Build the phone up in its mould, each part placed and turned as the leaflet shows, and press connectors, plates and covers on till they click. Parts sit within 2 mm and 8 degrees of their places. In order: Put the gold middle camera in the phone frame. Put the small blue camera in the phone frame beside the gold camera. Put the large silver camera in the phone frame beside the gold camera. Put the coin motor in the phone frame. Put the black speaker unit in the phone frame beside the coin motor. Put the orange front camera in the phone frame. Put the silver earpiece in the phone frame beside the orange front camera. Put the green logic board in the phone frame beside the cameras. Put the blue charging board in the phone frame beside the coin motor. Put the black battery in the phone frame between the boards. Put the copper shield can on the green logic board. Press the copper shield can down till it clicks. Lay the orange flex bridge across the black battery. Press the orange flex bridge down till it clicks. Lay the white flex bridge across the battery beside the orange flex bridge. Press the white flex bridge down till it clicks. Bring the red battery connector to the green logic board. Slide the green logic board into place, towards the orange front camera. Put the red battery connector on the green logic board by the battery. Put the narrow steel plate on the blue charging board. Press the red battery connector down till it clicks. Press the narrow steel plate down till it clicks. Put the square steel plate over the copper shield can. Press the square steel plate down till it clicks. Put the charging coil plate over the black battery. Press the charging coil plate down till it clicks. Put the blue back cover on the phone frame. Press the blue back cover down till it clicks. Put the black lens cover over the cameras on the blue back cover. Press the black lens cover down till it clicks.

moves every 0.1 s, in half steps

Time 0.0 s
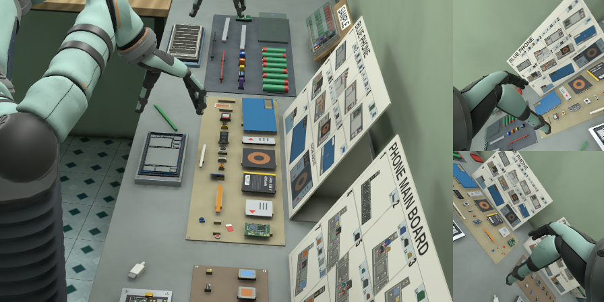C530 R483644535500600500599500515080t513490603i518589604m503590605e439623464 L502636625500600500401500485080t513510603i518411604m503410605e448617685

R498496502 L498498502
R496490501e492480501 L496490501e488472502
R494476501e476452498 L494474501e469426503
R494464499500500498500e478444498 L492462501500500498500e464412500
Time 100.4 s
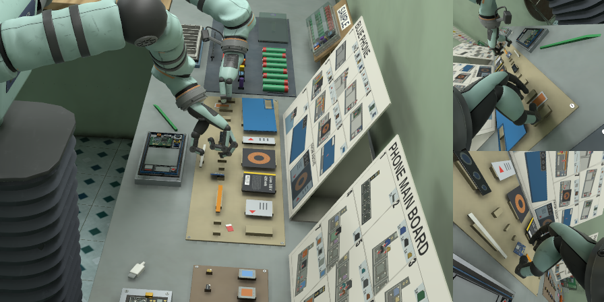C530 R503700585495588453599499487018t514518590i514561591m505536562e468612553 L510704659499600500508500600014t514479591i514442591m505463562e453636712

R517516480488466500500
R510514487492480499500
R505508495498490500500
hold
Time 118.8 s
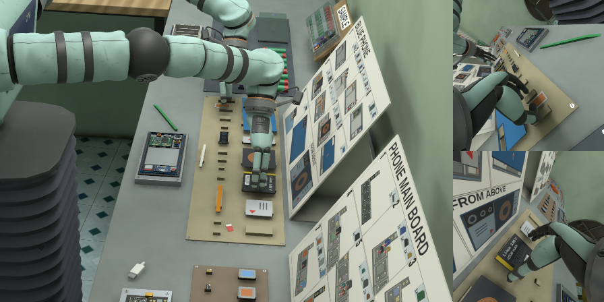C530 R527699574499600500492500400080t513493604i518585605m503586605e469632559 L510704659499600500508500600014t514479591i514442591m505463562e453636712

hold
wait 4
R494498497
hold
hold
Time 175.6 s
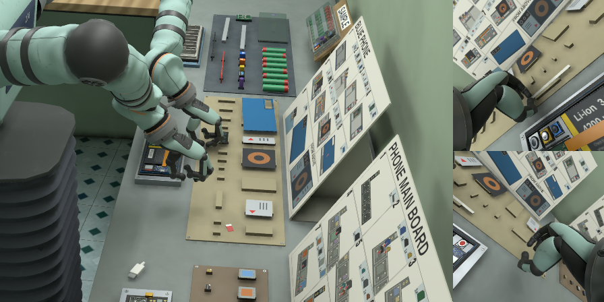C530 R492697558500600500599500487006t514526591i515553591m505536563e458606503 L499708610500600500400500498000t515468591i516454592m505463563e474630677

Lt500501499i500501499
Lt500498498i500503498m500500498
Lt501496497i501504497m500500497
hold
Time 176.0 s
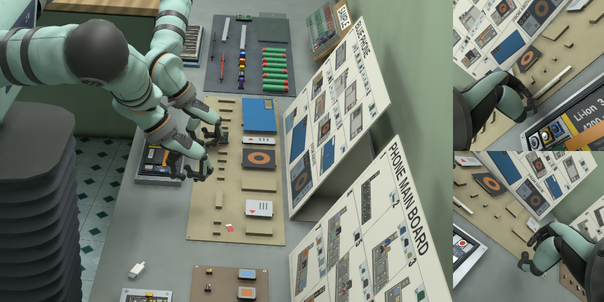C530 R492697558500600500599500487006t514526591i515553591m505536563e458606503 L499707610500600500400500498000t515468590i516455592m505463561e474630677

Lm500500497
L498496500m500500497
L498492500
L498484500i500505497m500500497
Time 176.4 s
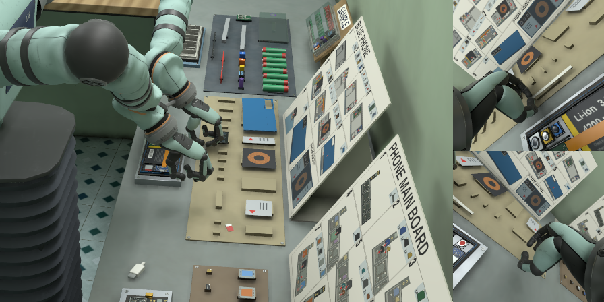C530 R492697558500600500599500487006t514526591i515553591m505536563e458606503 L499707610500600500400500498000t515468590i516455592m505463557e474630677

L498472502
L490468498500498500500
L477476494m500500498
L459482491
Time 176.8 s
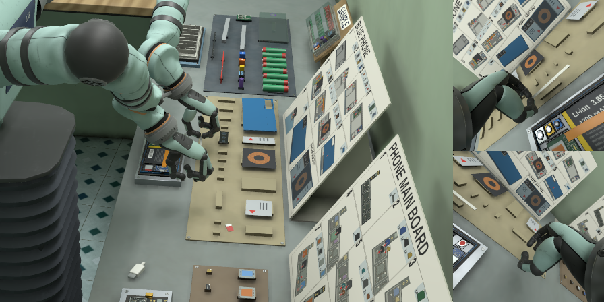C530 R492697558500600500599500487006t514526591i515553591m505536563e458606503 L497702609500600500400500497000t515468590i516455592m505463555e474626677

L439486486500498500500
L430490483500496500500m500499498
L428496482
L439502486500498500500
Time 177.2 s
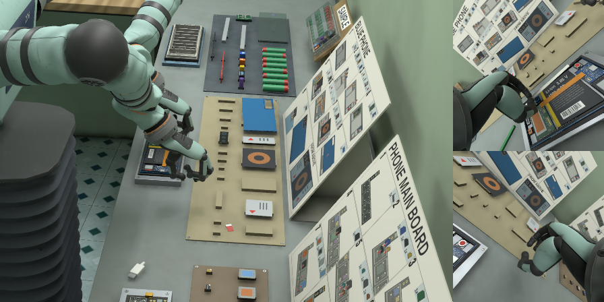C530 R492697558500600500599500487006t514526591i515553591m505536563e458606503 L483700606500600500400500495000t515468590i516455592m505462553e476624670

L459504491
L477504494
L490500498
hold
hold
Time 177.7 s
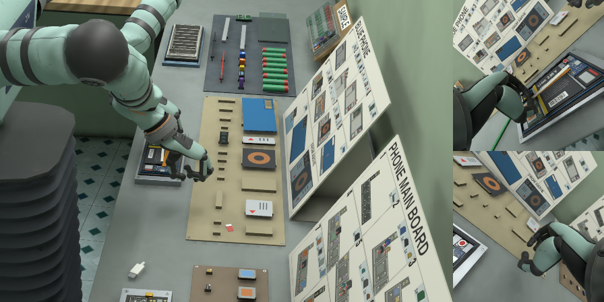C530 R492697558500600500599500487006t514526591i515553591m505536563e458606503 L477701604501600500400501495000t515468590i516455592m505462553e476625666

hold
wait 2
L498506502499506506500
L498512502498512510500
L498510502497510506500
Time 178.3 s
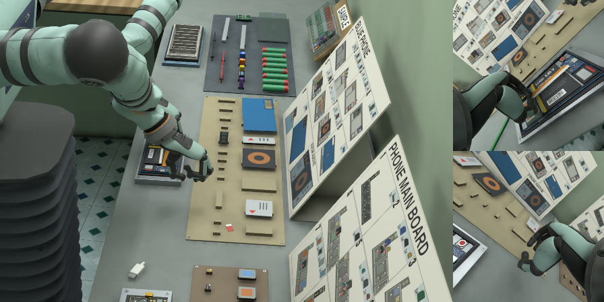C530 R492697558500600500599500487006t514526591i515553591m505536563e458606503 L477703604496600499400496499000t515468590i516455592m505462553e476626669

L498506502
L498502500
L498500500
hold
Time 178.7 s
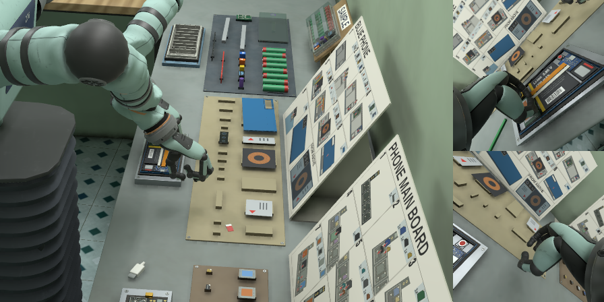C530 R492697558500600500599500487006t514526591i515553591m505536563e458606503 L477704604496600498400496501000t515468590i516455592m505462553e476628670

hold
Lt500496498i501503498
Lt500499499i500501499
Lt500501500i500499500
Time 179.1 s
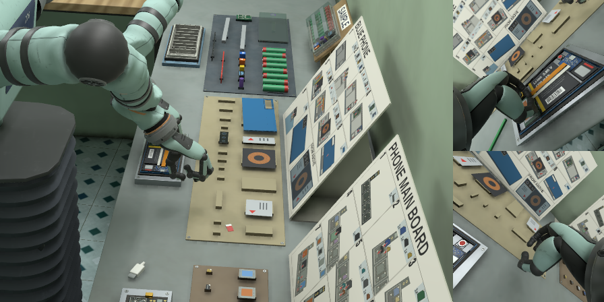C530 R492697558500600500599500487006t514526591i515553591m505536563e458606503 L477704604496600498400496501000t515468590i516455592m505462553e476628670

Lt500502500
Lt500502500i500498500
Lt500501500
hold
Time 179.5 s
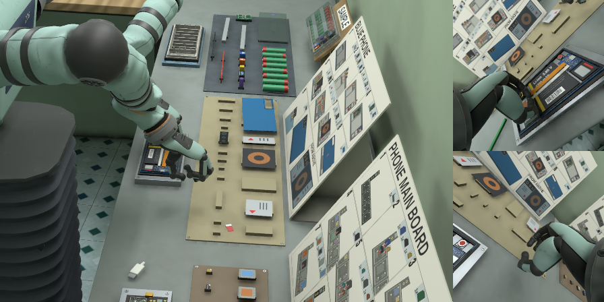C530 R492697558500600500599500487006t514526591i515553591m505536563e458606503 L477704604496600498400496501000t515470590i516453591m505462553e476628670

Li499498500
hold
Li499498501
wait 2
L500498500
L502498500
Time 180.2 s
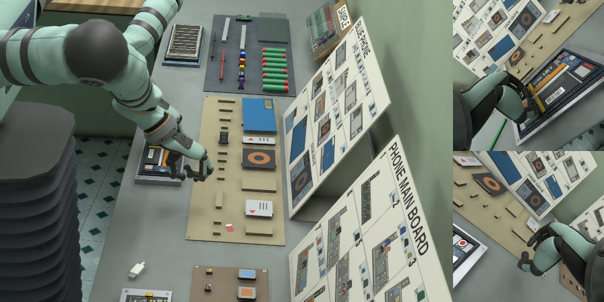C530 R492697558500600500599500487006t514526591i515553591m505536563e458606503 L477704604496600499400496501001t515470590i515452592m505462553e476628670

L502498500
L502498500
hold
hold
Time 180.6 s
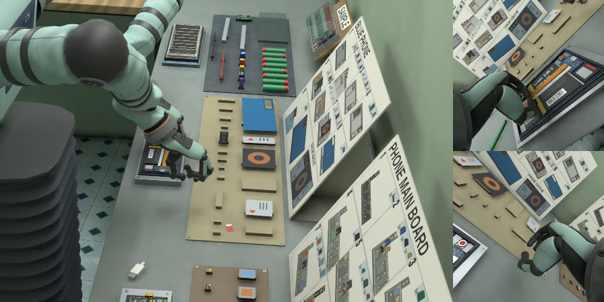C530 R492697558500600500599500487006t514526591i515553591m505536563e458606503 L478704604496600498400496501001t515470590i515452592m505462553e476628670

L496498501
L494498501
L494498501
hold
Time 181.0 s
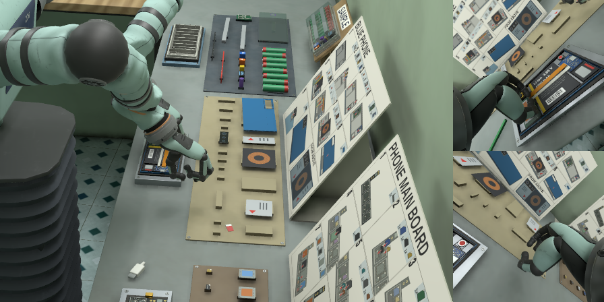C530 R492697558500600500599500487006t514526591i515553591m505536563e458606503 L477704604496600498400496501001t515470590i515451592m505462553e476628670

hold
hold
Li500501500
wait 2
R510492487500492500500 L498494502
R525490472500484500500 L496492499i500499500
R544498452502474500500 L494490489m500501503
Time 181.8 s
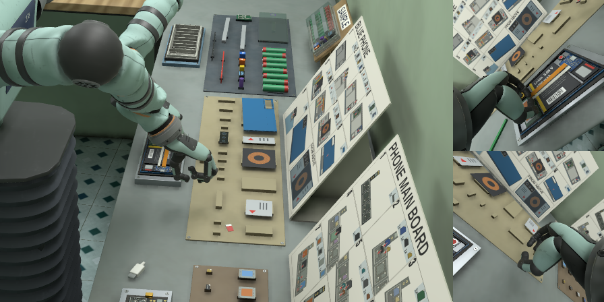C530 R494696556500600500600500492006t514526591i515553591m505536563e455606500 L477704605496600498400496501001t515470590i515452592m505462553e476627670

R558508438502464500500 L490490476502502500500m500500505
R561518433500460500500 L486488463504504501500m500500505
R557526436500462500500 L483486455502504500500m500500505
R544528454502472498500e495530481 L486488463m500501504
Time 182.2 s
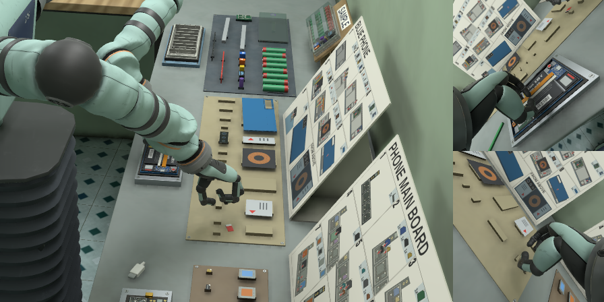C530 R508700541499600500598501522006t514526591i515553591m505536563e450609491 L475702597495600500400495503001t515470590i515451592m505463558e477626661

R527522472502482498500e502528490 L489490478500502500500m500501503e500490474
R512510488e504518499 L493494491m500500502
R502500498e502504500 Lm500500502
hold
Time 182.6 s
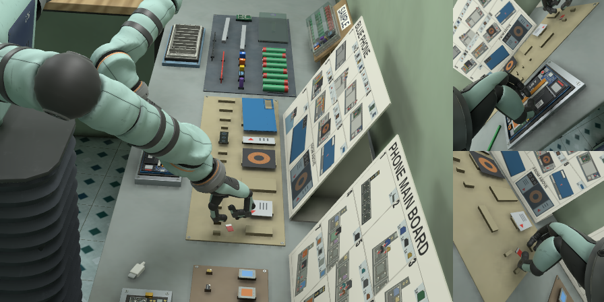C530 R512704537499600501596500529006t514526591i515553591m505536563e449613489 L474701593495600501400495504000t515470590i515451592m505464561e477624657

hold
hold
hold
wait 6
L497498504
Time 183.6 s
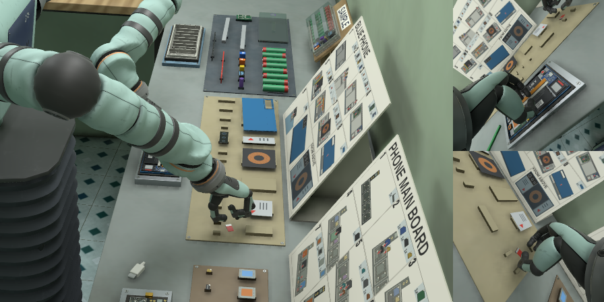C530 R512704537500600501596500529006t514526591i515553591m505536563e449613489 L474701593495600500400495504000t515470590i515451592m505464562e477624657

hold
hold
hold
L501504506
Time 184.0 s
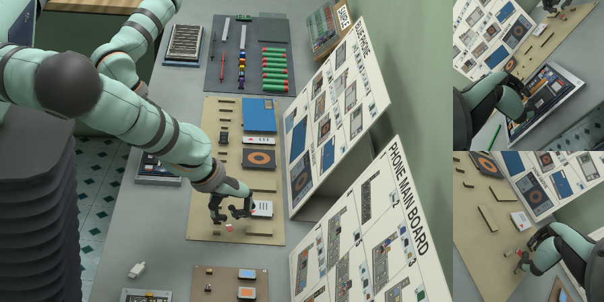C530 R512704537500600501596500529006t514526591i515553591m505536563e449613489 L474701594495600500400495504000t515470590i515451592m505464562e477624657

L503512509
L501512506
L497506504
L498502502
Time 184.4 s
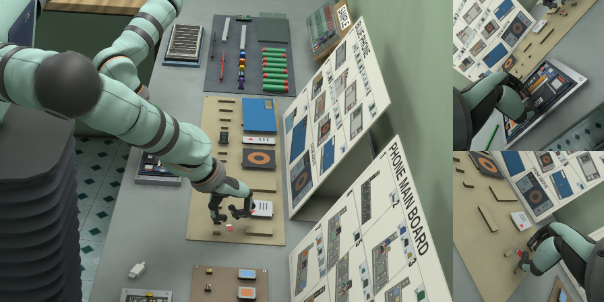C530 R512704537500600501596500529006t514526591i515553591m505536563e449613489 L474704595495600500400495504000t515470590i515451592m505464562e477627658

L498502502
hold
L496500501
L496502501
L498506502
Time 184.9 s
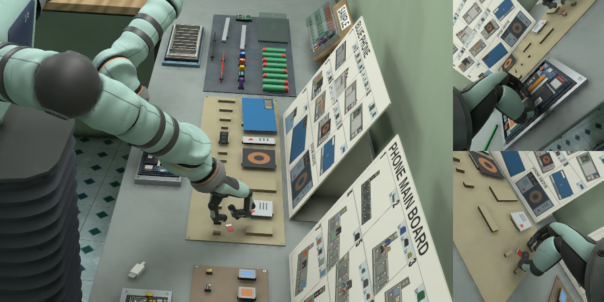C530 R512704537500600501596500529006t514526591i515553591m505536563e449613489 L474704595496600500400496504000t515470590i516452591m505464562e477627658

L498510502i500499501
L496514501i499498502
L496516501i499497503
L496516501i499497504
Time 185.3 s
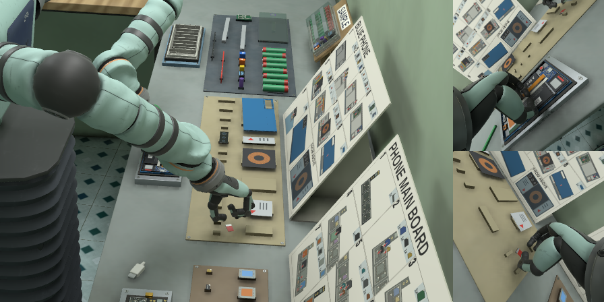C530 R512704537500600501596500529006t514526591i515553591m505536563e450613489 L474705595496600500400496504000t515470590i516452589m505464562e477628658

L496518501t500501501i499497505
Li499496505
Li498496506
Li498495507
L496516501t500501502
L494512501i498494508
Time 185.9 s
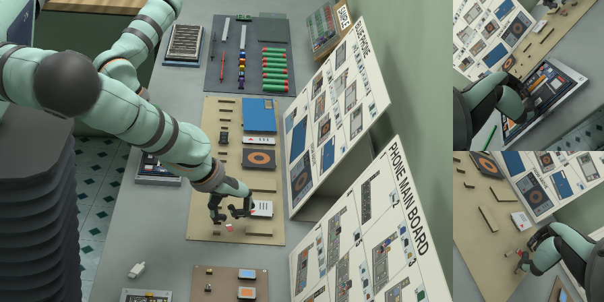C530 R512704537500600501596500529006t514526591i515553591m505536563e450613490 L475705595497600500400497504000t515471590i516453589m505464562e477628658

L494508501i498493508
L494504501i498492507
L496500501502502502500i498492506
L498500502t500499499i498492505
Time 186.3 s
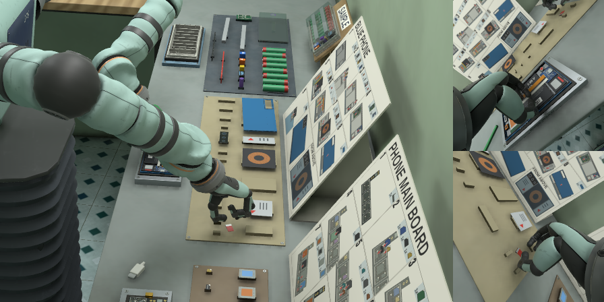C530 R512704537500600501596500529006t514526591i515553591m505536563e450613489 L474704594496600500400496504001t515471591i515452593m505464562e477627658

hold
L502502502
L502500502i498493503
L502498502
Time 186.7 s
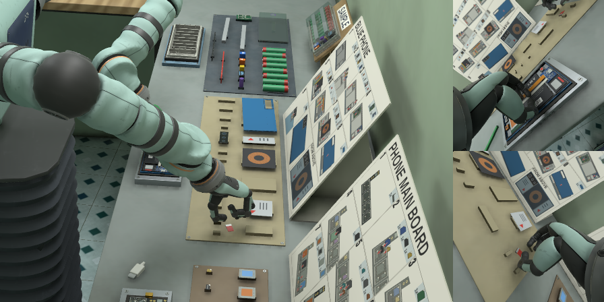C530 R512704537500600501596500529006t514526591i515553591m505536563e450613489 L474703594496600500400496505001t515471591i515450594m505464562e477627659

L500494502i499493502
L500488502i499495501
L498486502
L498488502i501504498
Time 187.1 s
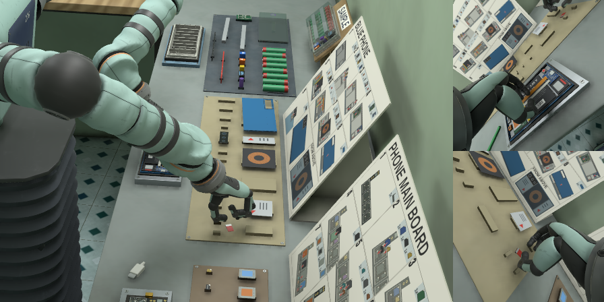C530 R512704537500600501596500529006t514526591i515553591m505536563e449613489 L475702595495600500400495505003t515470590i514445595m505464562e477625659

Li501505497
Li501505497
hold
hold
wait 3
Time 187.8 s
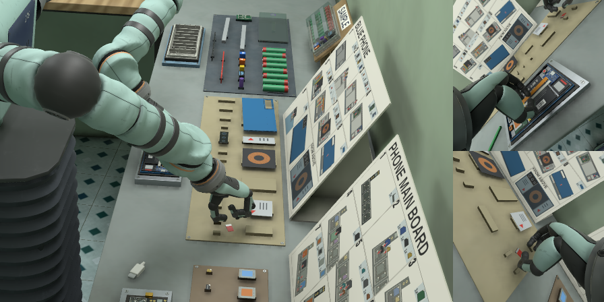C530 R512704537500600501596500529006t514526591i515553591m505536563e449613489 L475701595495600501400495505001t515470590i515450592m505464562e477625659

R495502507498498500500
R494510513
R496512514498500500500
R496510510
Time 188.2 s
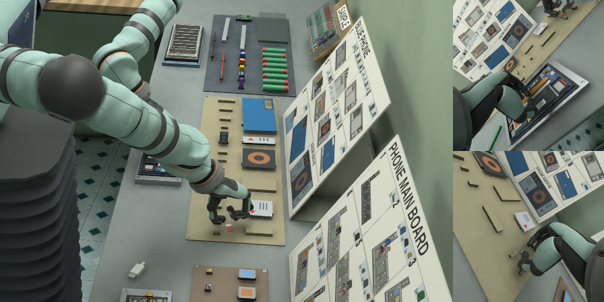C530 R512706539500600500595500530006t514526591i515553591m505536563e451614490 L475701595495600501400495505001t515470590i515450592m505464562e477625659

R497510506
R497510504
R498508502
hold
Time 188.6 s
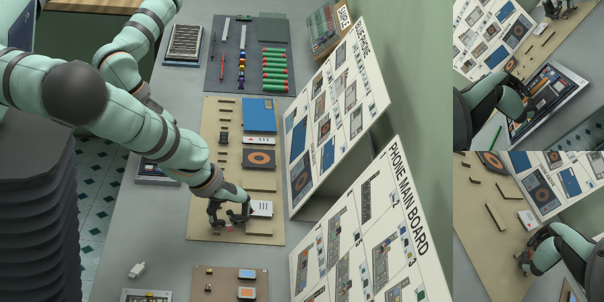C530 R512708539500600500596500530006t514526591i515553591m505536563e452617490 L475701595495600501400495505001t515470590i515450592m505464562e477625659

R498500502
Rt501500500
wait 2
Rt500505500i500496501
hold
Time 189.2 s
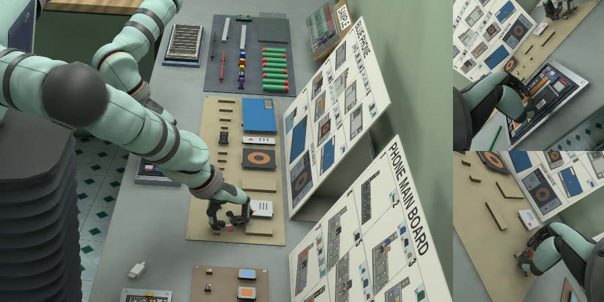C530 R512709539500600500596500530005t514527591i515552591m505536563e452617490 L475701595495600501400495505001t515470590i515450592m505464562e477625659

Ri500495500
Ri501495500
Rt500500499i500498499m500500499 L498498502
Rt501502498i501496498m500500498
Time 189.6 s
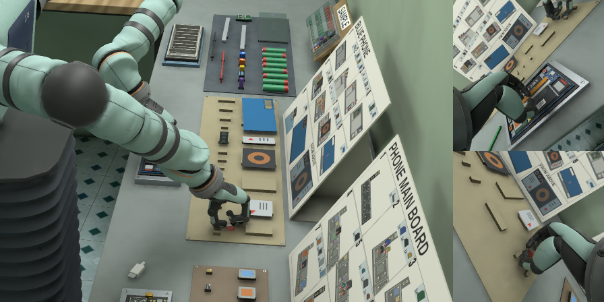C530 R512709539500600500596500530001t514529591i515548592m505536563e452617490 L475701595495600500400495505001t515470590i515450592m505464562e477625659

Rt501503497m500500497
Rt501505498i501496498m500500497
Rm500500497
hold
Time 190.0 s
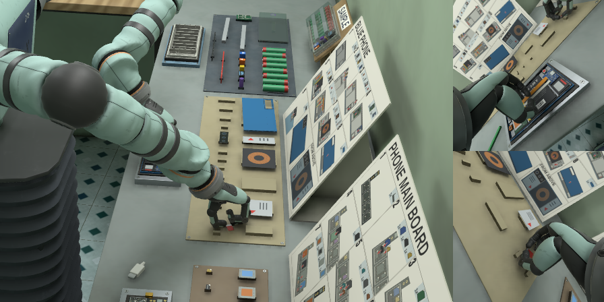C530 R512709539500600500596500530001t514529590i516548592m505537559e452617490 L475701595495600501400495505001t515470590i515450592m505464562e477625659

Rt501505498i501495498m500500497
R498496502 L498492502
R498494502 L498486502
R497486504m500500498 L505482505500504500500t499507500i499494500
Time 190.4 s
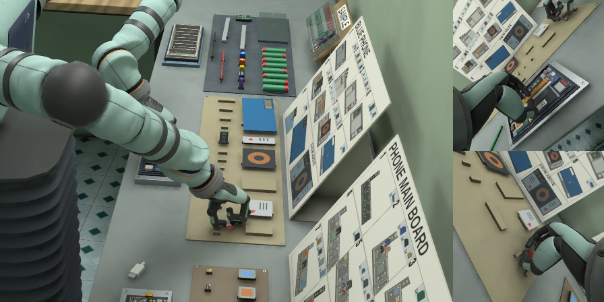C530 R512708539500600500595500530001t514529591i516548592m505537556e451617490 L475700595495600501400495505001t515471590i515450592m505464562e477624659

R497476504 L517480511500514500500t499512501i499489500
R492474509 L534482518498528500500
R484482524498502500500m500501498 L553486525498544498500t499506500
R475486545498506500500 L564490530498554498500t500502499
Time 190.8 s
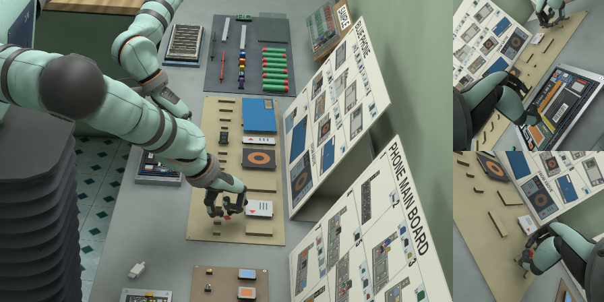C530 R509704543500600499596500528001t514529591i516548592m505537554e451614490 L484697598496600502405496531017t514482591i514439592m505464562e475625672

R461486567500510500500 L572492534498560500500
R451486581500512500500 L576494534498562500500
R445488590500514500500 L577496535498564498500
R445490592500514500500 L576500534496564497500
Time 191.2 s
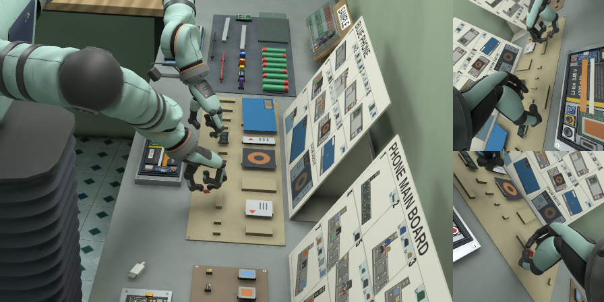C530 R499702561500600499598500519001t515529591i516548592m505538553e456614497 L501696606497600503430496571018t514482590i514439592m505464562e470626688

R445490588500514500500 L574504532496562499500
R445492588500512500500 L578504533496560499500
R445492590500512500500 L580506531496560497500
R445494592500514500500 L574512530496560497500
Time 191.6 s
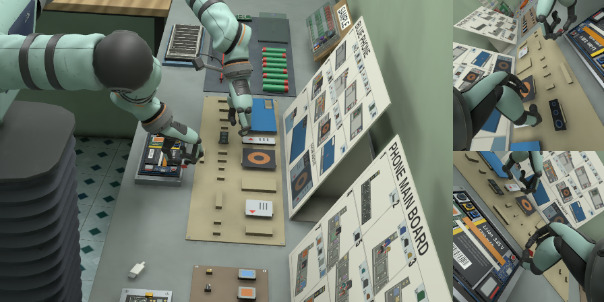C530 R487701581500600499600500509000t515529591i516547592m505538553e466615515 L519698613499600502469497595018t514482590i514439592m505464562e469631690

R442496594500514500500 L564514529496556499500
R445498588500512500500i500497498m500500501 L551514522496546499500
R449498579500512502500e510504603 L534514514498532498500
R457498564502510502500e500492591 L519510507500518498500
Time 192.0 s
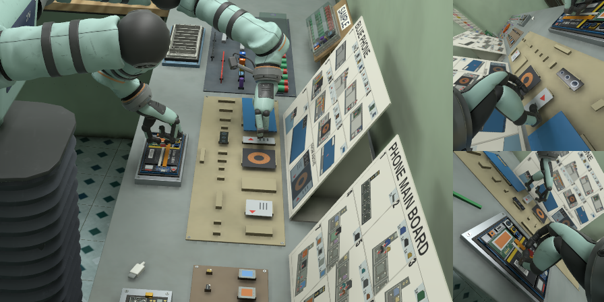C530 R476701600499600499600501498000t515530590i516547592m505538554e470616539 L529702618498600500499500600018t514482590i514439592m505464562e472643681

R469500544502506500500i500496498e495492566 L506502503500508498500
R482500525
R492498509500502500500
hold
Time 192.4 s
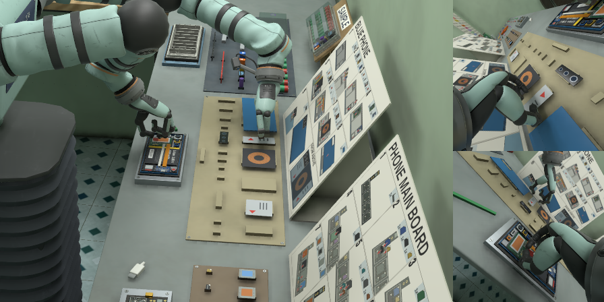C530 R473701605500600499600500496000t515530590i515547592m505538554e469614549 L530703618499600500501500600018t514482590i514439592m505464562e473644679

hold
R498498498t501505498i501495498m500500499
hold
hold
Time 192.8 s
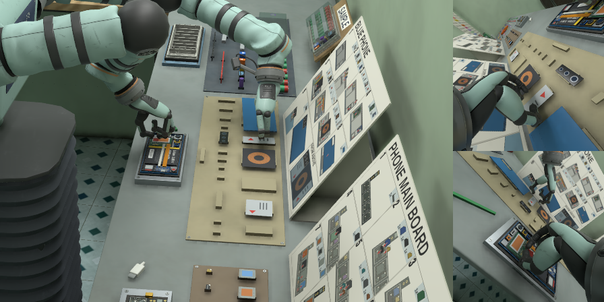C530 R473701605500600499600500496000t515530591i516547592m505538553e470614549 L530703618499600500501500600018t514482590i514439592m505464562e473644679

R498498498 L497496495
hold
L496496497
hold
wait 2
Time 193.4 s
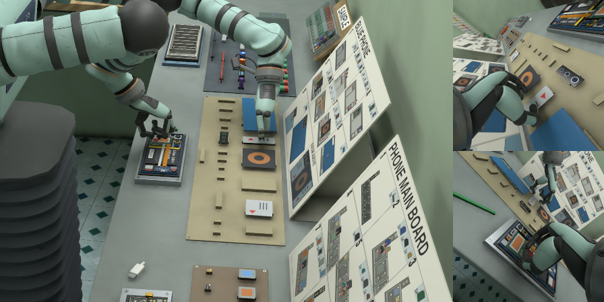C530 R473701605500600499600500496000t515530591i516547592m505538553e470614549 L530703618499600500501500600018t514482590i514439592m505464562e473644679

hold
hold
R498504498506512501500 L494508497
R497510495512522500500e505514495 L494518497502500498500
R497508495510514500500e499502504 L496518497
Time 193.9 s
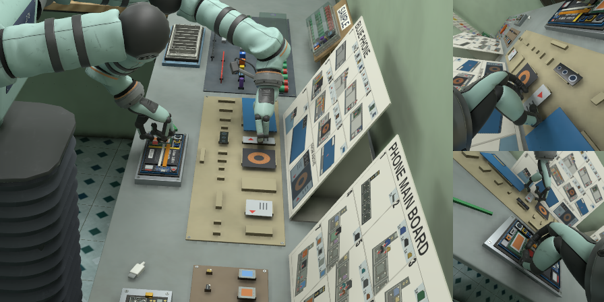C530 R473703604499600505599501487000t515530591i516547592m505538553e470616549 L529706617500600501501499600018t514482590i514439592m505464562e473645679

R498506498e499498504 L496514497
R498502500e500500502 L496506499
L496502499
L498498498
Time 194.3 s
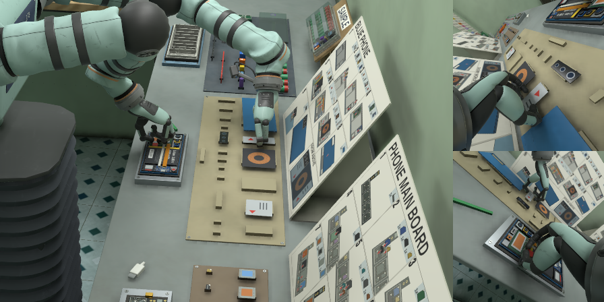C530 R473704605499600506599501486000t515530591i516547592m505538553e470615550 L529707617500600501501499600018t514482590i514439592m505464562e472647678

R498500498
hold
hold
Lt500498500i500503499
Rt500503498i500498498m500500502 Lt500495501i500505500
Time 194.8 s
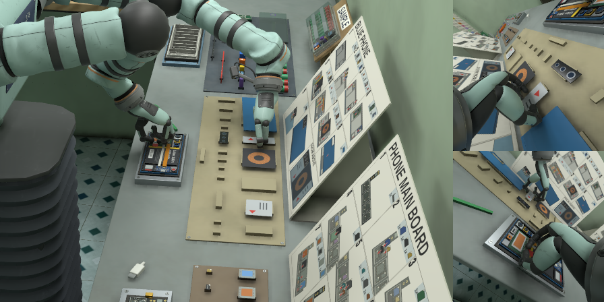C530 R473704604499600506599501486000t515530591i516547592m505538553e470616550 L529708617500600501501499600017t514482590i514440592m505464562e472647678

Rt500500499i500502499m500499506 Lt500495500i500505500
Rt500498500i499505500m500500507 Li501505500
Rt500497500i499505500m500500504 Lt500502499i500501499
Ri499505501m500501503 Lt500500499i500503499m500500499
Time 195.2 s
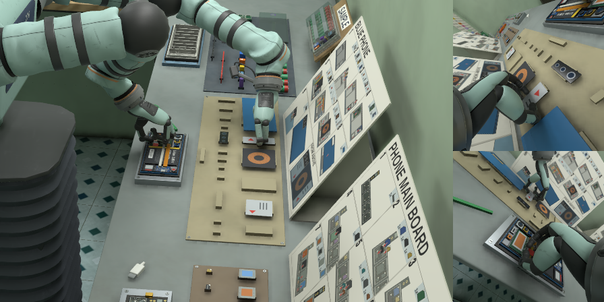C530 R473704604499600506599501486001t515529590i515549591m505537559e470616550 L529707617500600501501499600012t514478591i514444592m505464562e472647678

Ri499505501m500500502 Lt500498499i500503499m500500497
Li501503499
Ri499505502m500500501 Lt501496499i501504499m500500497
Rm500500501 Lm500500497
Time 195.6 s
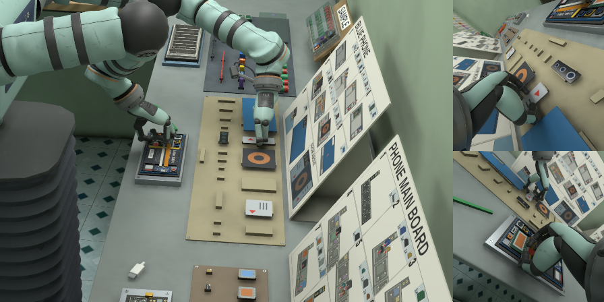C530 R472704604499600506599501486004t515527590i515550590m506537561e470616550 L529707617500600501501499600011t514478590i515445591m505464559e472647678

Ri499505502
Lm500500498
Ri499506503
hold
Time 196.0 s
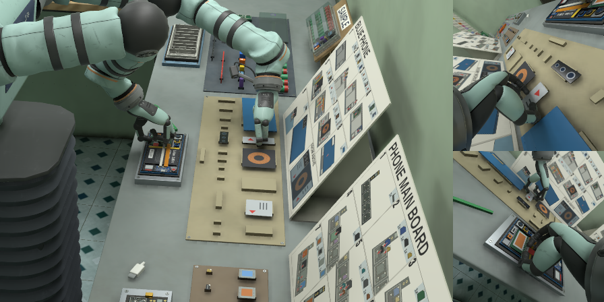C530 R472704604499600506599501486004t514527590i515551590m506537562e470616550 L529707617500600501501499600011t514478591i515445592m505464557e473647678

Ri499506503 Lm500499499
Ri499506503
R502496498i499507503
R502492498
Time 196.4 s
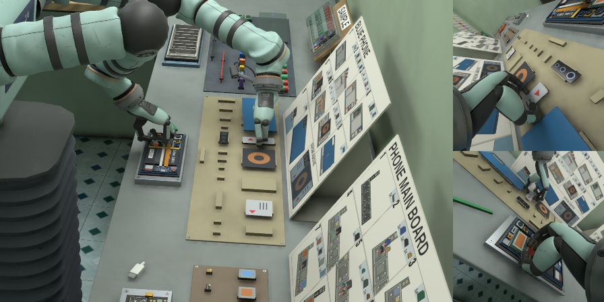C530 R472704604499600506599501486005t514527590i515551591m506537562e470615550 L529707617500600501501499600012t514478591i515444592m505463556e473647678

R501488494498500502500
R500484486495500505500
R499484482495500507500
R497486483495500505500
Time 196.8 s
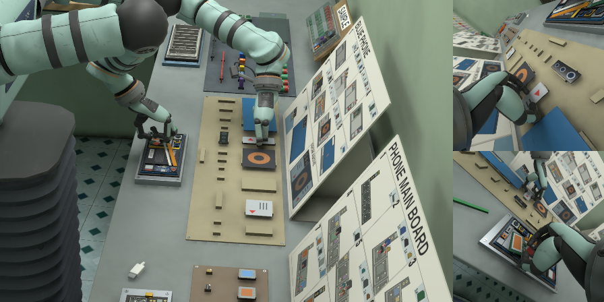C530 R472702602496600503599504486007t515527590i514556593m506537562e469613547 L529707617500600501501499600012t514478591i515444592m505463556e473647678

R498490488495500503500
Ri500499500
Ri500498499
Ri500497499
